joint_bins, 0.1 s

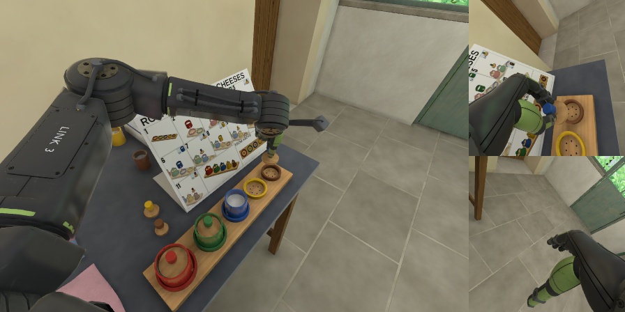R joints -44 40 92 114 87 -99 -26, 156 -569 190, 0 0 -100, 100 0 0, 96, tips 15 -12 123, 21 106 124, 4 106 125, -13 107 122, -28 104 102. L joints 98 23 -106 93 58 -71 88, 568 62 142, 1 -1 -100, -99 -14 -1, 15, tips 15 -32 124, 23 -62 125, 6 -62 125, -10 -43 56, -22 -42 51. Torso joints 403. Base. Head 18 45. Camera 98 23 575, 67 22 -71, 31 -95 0

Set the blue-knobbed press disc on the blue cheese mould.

128 128 128 128 128 128 128 255 128 128 128 128 128 128 128 128 128 128 128 128 128 128 128 129 135 128 145 126 118 140 0 128 128 128 128 128 128 128 128 128 128 128 128 128 128 128 128 128 128 128 128 128
